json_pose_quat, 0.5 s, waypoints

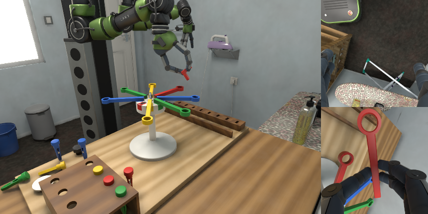R 473 -248 275, 64 -3 -77, 76 16 63, 6, tips 0 -11 144, 12 12 146, -12 12 147. L 330 382 260, 0 0 -100, 17 99 0, 126, tips 0 75 145, 12 -74 147, -12 -74 147. Base. Camera 655 -944 449, -34 85 -41, 93 36 -3
{"right": {"position": [0.473, -0.248, 0.275], "rotation": [0.269, 0.615, 0.711, 0.208], "gripper": 0.006, "thumb": [0.000, -0.011, 0.144], "index": [0.012, 0.012, 0.146], "middle": [-0.012, 0.012, 0.147]}, "left": {"position": [0.330, 0.382, 0.260], "rotation": [0.001, 0.084, 0.996, -0.001], "gripper": 0.126, "thumb": [0.000, 0.075, 0.145], "index": [0.012, -0.074, 0.147], "middle": [-0.012, -0.074, 0.147]}, "base": [0.000, 0.000, 0.000]}

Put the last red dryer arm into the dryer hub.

{"right": {"position": [0.424, -0.304, 0.290], "rotation": [0.137, 0.927, 0.216, 0.275], "gripper": 0.000, "thumb": [0.000, 0.007, 0.135], "index": [0.012, -0.004, 0.139], "middle": [-0.012, -0.006, 0.138]}, "left": {"position": [0.329, 0.382, 0.260], "rotation": [0.002, 0.084, 0.996, -0.001]}}
